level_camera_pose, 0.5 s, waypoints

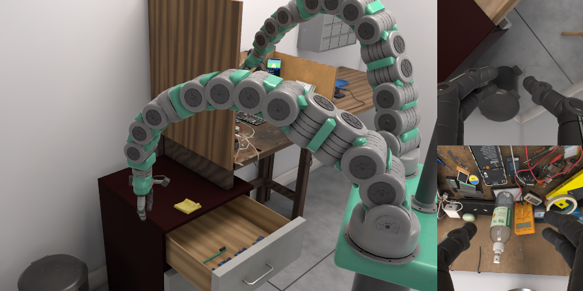R 138 552 1802, -29 84 47, -77 8 -63, 80, tips 0 -50 146, 12 48 147, -12 48 147. L -210 813 1152, 0 100 6, -3 6 -100, 30, tips 0 24 146, 12 -23 147, -12 -23 147. Camera 1537, 2 44 90, 100 -4 0
R534638701471584547423508437080t500500500i500500500m500500500 L448703538500600506497506400030t500500500i500500500m500500500

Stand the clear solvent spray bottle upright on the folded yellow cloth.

R528649723454566560421501439085t500498499i500503500m500503500 L438701517500600505497505400031m500501500
